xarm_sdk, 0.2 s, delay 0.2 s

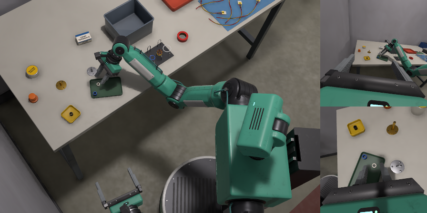R 646 -431 60, 45 36 -82, 63 -78 1, 36. L 524 96 307, 47 -87 -14, -88 -48 -1, 110. Camera 450 396 1596, -5 -42 -91, -100 -4 8
right.set_servo_cartesian([645.6, -431.0, 59.6, 179.4, -35.1, 39.4])
right.set_gripper_position(277)
left.set_servo_cartesian([524.2, 96.1, 306.9, -176.0, -82.0, -65.6])
left.set_gripper_position(850)

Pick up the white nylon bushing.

right.set_servo_cartesian([655.8, -423.3, 33.2, 179.4, -35.1, 39.3])
right.set_gripper_position(208)
left.set_servo_cartesian([524.0, 96.1, 306.9, -175.7, -82.0, -65.9])
